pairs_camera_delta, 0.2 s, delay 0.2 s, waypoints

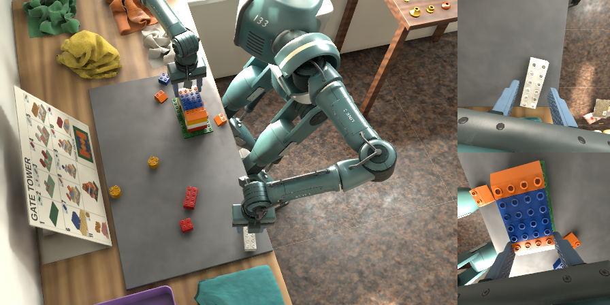R -130 -198 1597, -4 51 86, -95 25 -20, 63. L 60 213 1407, -4 50 86, 100 -3 6, 50. Base. Camera 1373, 5 -51 -86

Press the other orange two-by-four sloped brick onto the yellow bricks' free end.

R: rotation rx=+0.4 ry=+0.4 rz=-0.2 grip=+11 | L: position x=-1 y=+14 z=+20 rotation rx=-0.8 ry=-0.2 rz=+0.6 grip=-40 | base forward=+0 left=+0 turn_left=+0.0
